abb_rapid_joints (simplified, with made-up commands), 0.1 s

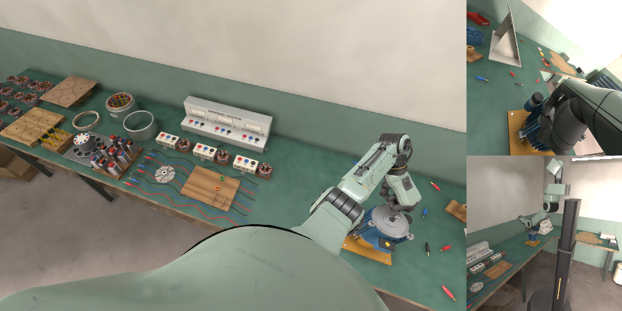R joints 29 47 47 -39 -102 99, 586 -432 179, -2 -3 -100, -68 -73 4, 0, tips 20 43 128, 25 67 131, 8 52 77, -13 50 70. Torso joints 753. Base. Head 19 54. Camera 98 23 923, 55 19 -81, 33 -94 0
MoveAbsJ [28.9,46.6,47.5,-39.0,-101.9,98.7], v10, fine, tool0;
g_MoveTo 0.0;
Set_thumb [19.7,43.2,128.0];
Set_index [25.2,66.7,130.7];
Set_middle [8.3,52.5,77.4];
Set_ring [-13.2,49.9,70.2];
Set_torso [753.2];
Set_base [0.0,0.0,0.0];
Set_head [19.3,54.4];

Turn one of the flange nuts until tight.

MoveAbsJ [29.2,52.1,36.7,-36.8,-102.7,108.1], v500, fine, tool0;
Set_thumb [26.0,70.3,110.2];
Set_index [30.7,40.7,109.9];
Set_middle [8.2,53.5,76.3];
Set_ring [-13.2,50.6,68.1];
Set_base [0.2,0.0,0.0];
Set_head [19.1,54.4];
